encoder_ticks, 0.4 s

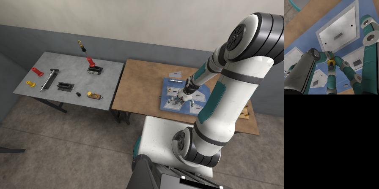R joints 3 31 135 -2 14 -3, 410 -18 111, 0 -1 -100, 100 4 0, 6, tips 0 -10 145, 89 -29 145, 6 9 146, -7 10 146, -89 -29 145. Torso joints 837. Base. Camera 3 200 922, 43 10 -90, 22 -98 0
2079,2402,3585,2023,2206,2018,6,0,-10,145,89,-29,145,6,9,146,-7,10,146,-89,-29,145,837,0,0,2048

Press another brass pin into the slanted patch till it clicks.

1932,2427,3598,2045,2169,2143,22,0,19,121,89,-29,145,-13,-14,123,12,-15,121,-90,-29,145,837,0,0,2048
